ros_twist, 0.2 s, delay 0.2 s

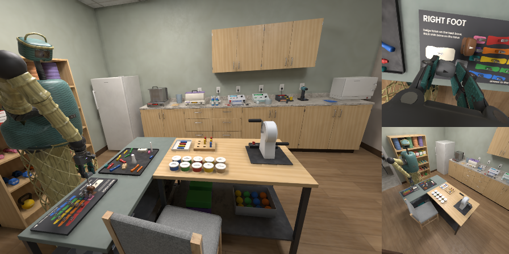R 467 -272 111, 1 1 -100, -19 -98 -1, 40. Base. Camera 1313 -1060 712, -16 93 -33, 99 15 -6

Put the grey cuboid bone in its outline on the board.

twist: {linear: {x: -0.028, y: -0.079, z: -0.106}, angular: {x: -0.01, y: -0.01, z: 0.23}}
gripper: {position: 0.027}
cmd_vel: {linear: {x: 0.000, y: 0.000}, angular: {z: 0.00}}
